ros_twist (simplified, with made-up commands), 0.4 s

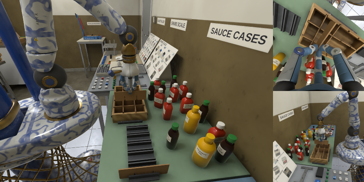R 372 -72 141, 0 -1 -100, 33 94 -1, 0, tips 0 -9 147, 6 4 146, -6 4 146. Base. Camera 180 -561 465, 36 77 -53, 91 -42 0

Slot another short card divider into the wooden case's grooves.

twist: {linear: {x: 0.047, y: 0.185, z: -0.015}, angular: {x: 0.00, y: 0.00, z: 0.00}}
gripper: {position: 0.001}
thumb: {thumb_x: 0.000, thumb_y: 0.000, thumb_z: 0.000}
index: {index_x: 0.000, index_y: 0.000, index_z: 0.000}
middle: {middle_x: 0.000, middle_y: 0.000, middle_z: 0.000}
cmd_vel: {linear: {x: 0.000, y: 0.000}, angular: {z: 0.000}}
